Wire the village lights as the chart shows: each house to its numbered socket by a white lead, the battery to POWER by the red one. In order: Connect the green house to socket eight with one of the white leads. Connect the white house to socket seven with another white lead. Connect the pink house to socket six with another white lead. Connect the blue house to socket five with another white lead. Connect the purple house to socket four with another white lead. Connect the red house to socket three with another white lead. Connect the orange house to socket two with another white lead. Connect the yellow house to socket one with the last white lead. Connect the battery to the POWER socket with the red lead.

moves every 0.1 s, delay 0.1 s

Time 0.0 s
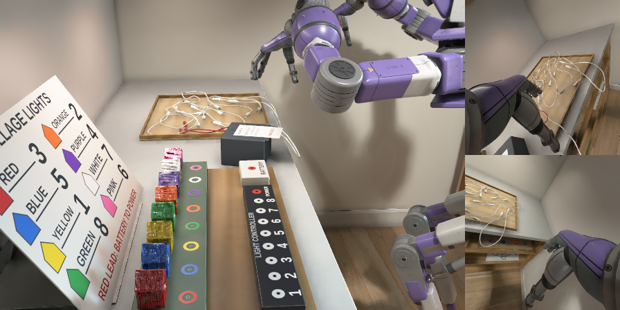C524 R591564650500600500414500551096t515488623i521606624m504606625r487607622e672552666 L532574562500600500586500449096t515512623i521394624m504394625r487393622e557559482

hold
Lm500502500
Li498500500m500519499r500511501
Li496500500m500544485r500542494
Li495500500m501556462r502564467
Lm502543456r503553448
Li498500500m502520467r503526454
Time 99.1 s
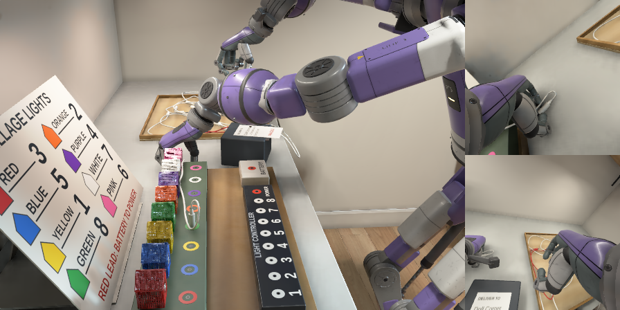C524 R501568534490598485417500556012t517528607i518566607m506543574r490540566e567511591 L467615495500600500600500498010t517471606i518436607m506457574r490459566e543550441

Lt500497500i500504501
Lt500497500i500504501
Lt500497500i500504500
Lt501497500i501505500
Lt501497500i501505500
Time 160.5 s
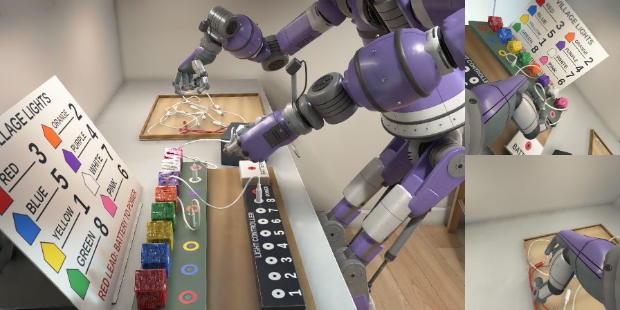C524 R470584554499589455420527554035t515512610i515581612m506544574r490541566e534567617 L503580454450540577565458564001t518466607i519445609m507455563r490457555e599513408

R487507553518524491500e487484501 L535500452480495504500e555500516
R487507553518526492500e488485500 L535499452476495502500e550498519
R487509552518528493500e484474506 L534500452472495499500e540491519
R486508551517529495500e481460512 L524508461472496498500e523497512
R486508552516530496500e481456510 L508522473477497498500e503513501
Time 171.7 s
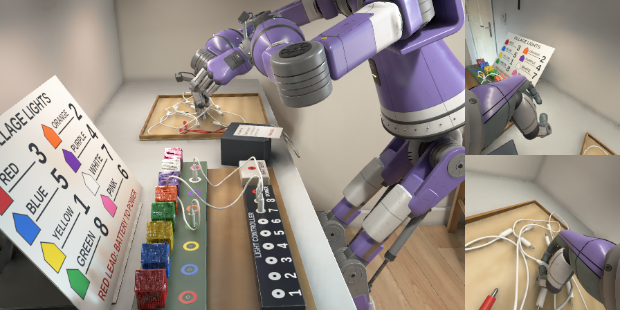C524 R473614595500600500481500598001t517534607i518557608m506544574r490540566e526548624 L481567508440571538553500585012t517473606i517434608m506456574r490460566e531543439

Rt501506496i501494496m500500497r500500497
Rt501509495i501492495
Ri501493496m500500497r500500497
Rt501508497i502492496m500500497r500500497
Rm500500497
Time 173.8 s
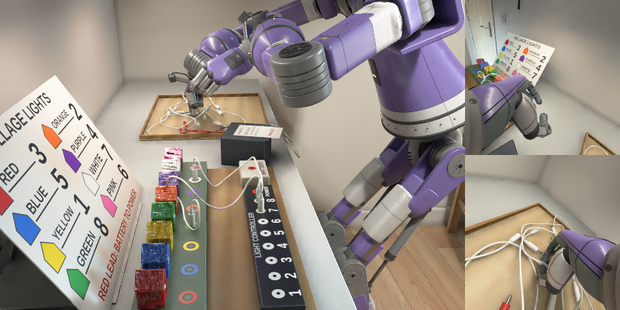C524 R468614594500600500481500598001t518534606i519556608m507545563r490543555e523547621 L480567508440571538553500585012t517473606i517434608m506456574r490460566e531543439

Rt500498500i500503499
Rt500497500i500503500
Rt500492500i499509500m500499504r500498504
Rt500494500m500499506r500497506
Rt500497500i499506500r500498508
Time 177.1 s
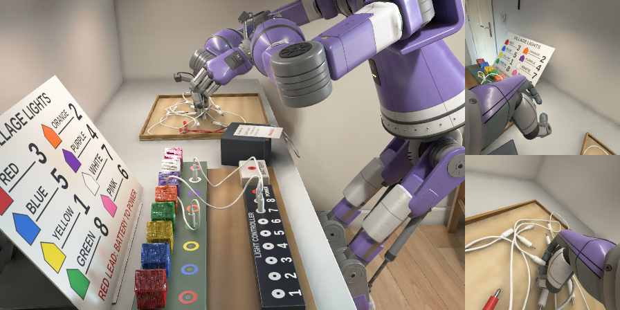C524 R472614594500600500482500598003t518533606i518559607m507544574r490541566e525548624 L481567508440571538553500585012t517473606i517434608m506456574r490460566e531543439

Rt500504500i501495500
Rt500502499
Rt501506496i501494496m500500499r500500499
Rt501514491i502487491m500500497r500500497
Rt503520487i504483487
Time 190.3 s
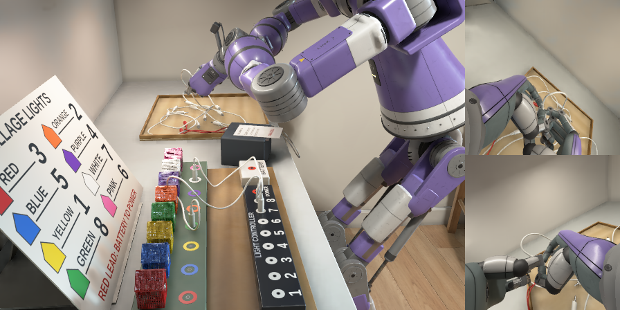C524 R476584564455557431416500555001t519534606i519556608m506544563r490543556e550541648 L475580565477546586569445548000t517464606i519445608m507456564r490458556e525559466

Rt500495500i499507500m500500502r500499502 Lt502492496i502510494r500499499
Rt498489501i498513501m500499506r500499505 Lm500499499
Rt498483500i498517500m500498507r500497506 Lt501492496
Rt497484505i497518504m500499507r500498506
Rt498489504m500500505r500499505
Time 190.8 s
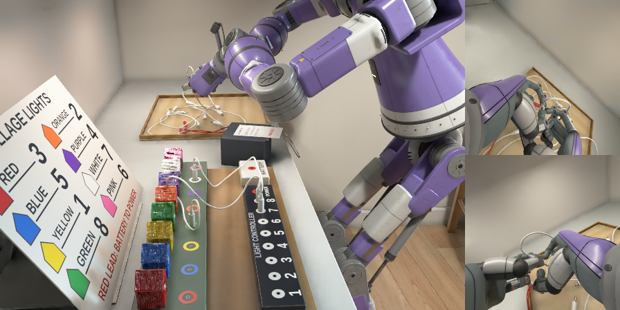C524 R475584564455557431416500555022t517520607i517572607m506543569r490540561e550541648 L475580565477546586569445548000t516464605i525446608m507455562r490457555e525559466

Rm500501504r500500504
Lt504492497
Ri500501501
hold
Lt504492497i496509494m500500501
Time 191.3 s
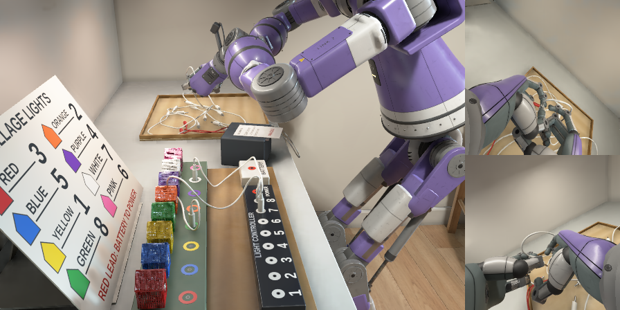C524 R475584564455557431416500555035t515512611i515581612m506544574r490540566e550541648 L475580565477546586569445548000t516464605i525446608m507455562r490457555e525559466

R501498502 L500499499
R508491514500501499500 L496498493e499494494
R514484527502503497500 L491497486499500500500t504492497i495509493e499492488
R506489532506509491500 L485495480497500501500e498490486
R493499529511516483500 L481494477495500503500e497488487
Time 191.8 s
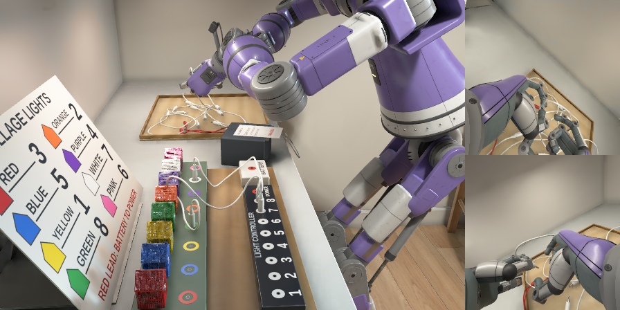C524 R478581570455558433417501556035t515512611i515581612m506544574r490540566e555536652 L473580563477546586569445548000t517464605i525446608m507455563r490457555e524557464

R483507523513519479500 L476492476490500506500t504491496i499509494
R480509520514520477500 L475492477487501508500
R479511520515521477500 L475491478485501509500
R479510520515521477500 L475491479484501509500
R479510520515521478500 L475491479484500509500t501490495
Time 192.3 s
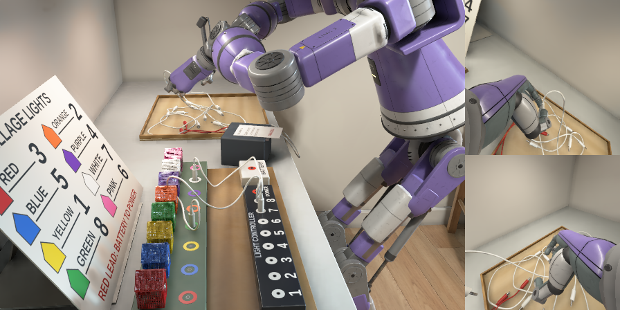C524 R471584584463584462442511581035t515512611i515581612m506544574r490540566e543535646 L461576550472558576574462556001t521466606i519445608m507455563r490457555e522550459

R478511520515521477500e459499464 L475491479485500509500t500489495e494482498
R478512519515520477500e461498460 L476492479486501508500t500489494i502510494e494482498
R479513519514519479500 L477492480486501508500t500488494
R486522514510515485500 L480493483488500507500
R494530509507509491500 L485494487490500506500i502511493
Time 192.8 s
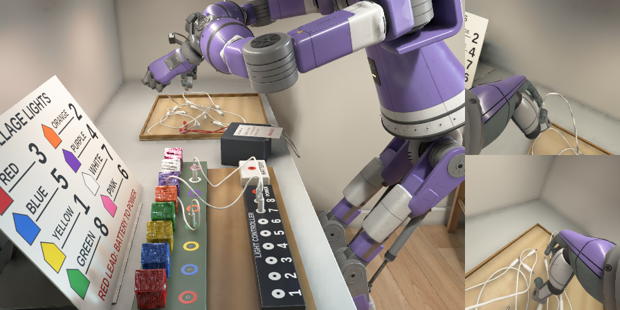C524 R462591595492599494478505597035t515512611i515581612m506544574r490540566e523535628 L448573539463572559579490561000t520465606i520445608m507455563r490457555e519541459

R499524504504504496500 L492496493494500504500t501487493i501512492
R500510501
hold
R500500500500500500500 L500500500t501486493i502513492
Li502513491
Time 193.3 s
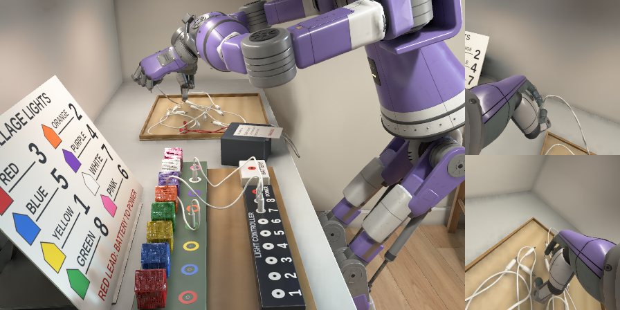C524 R461599598500600500487500599035t515512611i515581612m506544574r490540566e520539621 L444571535459575552579500562000t520465606i520445608m507455563r490457555e518539459

R500500500 Lt501486492i502514491
Lt501485492
hold
Lt501484491
L502500500500501500500i504515490
L515501502500504500500t501483491
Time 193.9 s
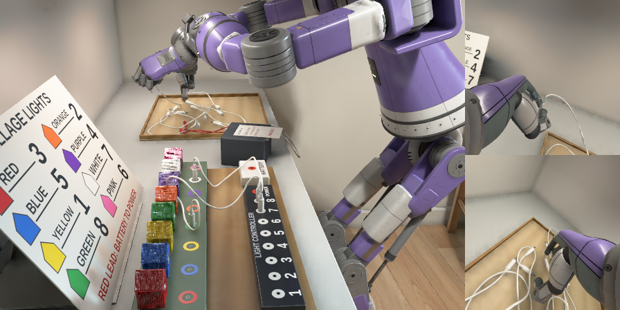C524 R461599598500600500487500599035t515512611i515581612m506544574r490540566e520539621 L444571535459575553579500561000t520465606i519445608m507455563r490457555e518540458

L529502504500507500500e506502486
L542503505500509500500e509502482
L548503506500510500500t501482489i504517488e510503481
L551504507500511500500t501481488i504518487e511505481
L551504507500512499500e510505483
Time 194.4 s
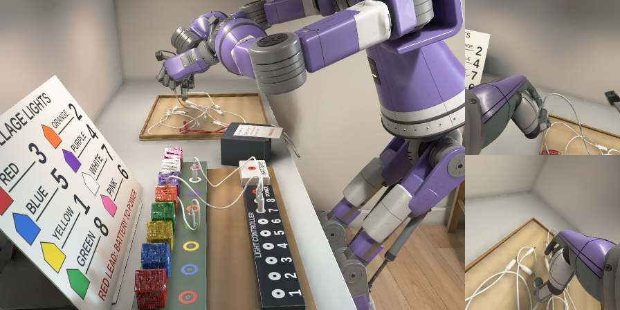C524 R461599598500600500487500599035t515512611i515581612m506544574r490540566e520539621 L463572538466574558586500550000t520465606i519445608m507455563r490457555e522541452

L552503507500512499500e510505485
L551504507500511499500e509504488
L551504507500511500500e509505490
L549504508500512500500e508506492
L545504507500511499500e507507494
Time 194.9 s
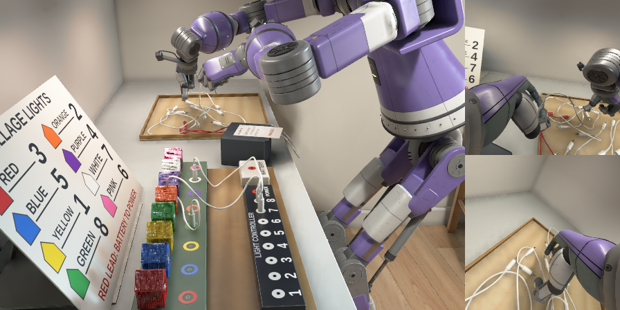C524 R461599598500600500487500599035t515512611i515581612m506544574r490540566e520539621 L490574541478575563595500532000t520464606i519445608m507455563r490457555e527543445

L537502505500509499500e505506496
L522501503e502503498
hold
hold
hold
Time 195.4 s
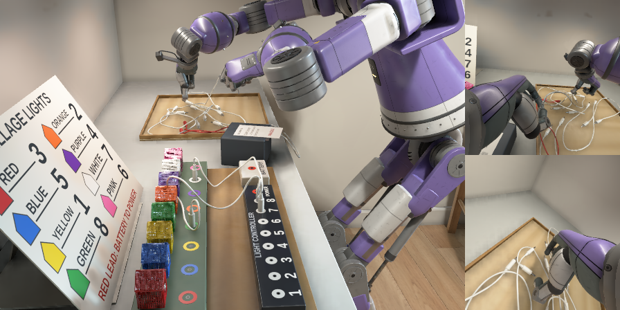C524 R461599598500600500487500599035t515512611i515581612m506544574r490540566e520539621 L503575543485575565597500522000t520464606i519445608m507455563r490457555e529546443

hold
R501512500500503500500t501503496i501497496
R502525500500505500500t501509496i501492496
R502532500500506500500t501512496i501488496e499513491
R501530500500505500500t501511499i501490499e499511490
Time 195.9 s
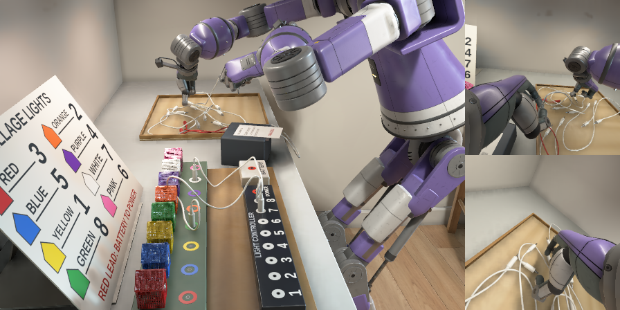C524 R461607598500600500492500600024t516519607i516574608m506544574r490540566e520542619 L502575543485575565597500522000t520464606i519445608m507455563r490457555e529546443

R500523500t501509499
R498514500500501500500i501495500 Lt500481488i504519486
R496507500t500498499i501495498m500500499
R494503499t499493500i500498500m500500501
Rt501499500i500499500
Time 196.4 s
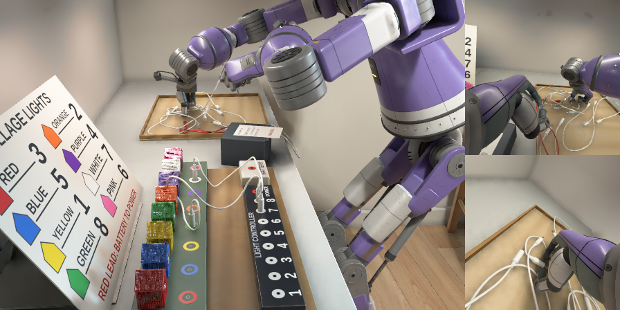C524 R460614598500600500495500600012t517527606i518565607m506544574r490540566e519545616 L502575543485575565597500522000t519464605i519445608m507455563r490457555e529546443

Rt501502501m500500501 Lt501484490i504518487
Lt500488494i503514491m500500499
R500501501i500499500 Lt500493497i502510494m500500498r499499499
Rt500507497i501492497m500500497r500501498 Li502509494m500500499r500499500
Rt501511496i502488496r500500497
